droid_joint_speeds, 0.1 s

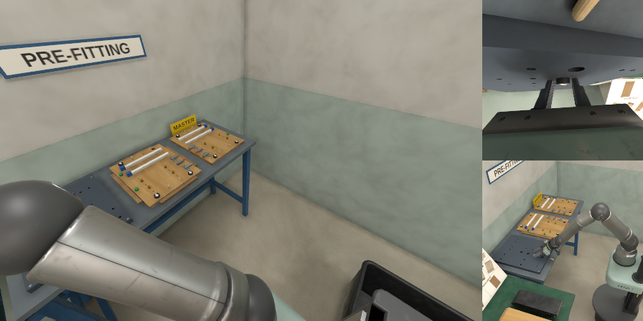R joints -39 37 -27 115 -23 -27 33, 651 201 15, 77 27 -58, -33 94 0, 33. Torso joints 406. Base. Camera -14 84 609, 49 -60 -63, -78 -63 0

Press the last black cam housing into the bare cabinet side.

[0.00, 0.00, 0.00, 0.00, 0.00, 0.00, 0.00, 0.70, 0.000, 0.000, 0.000, 0.00]
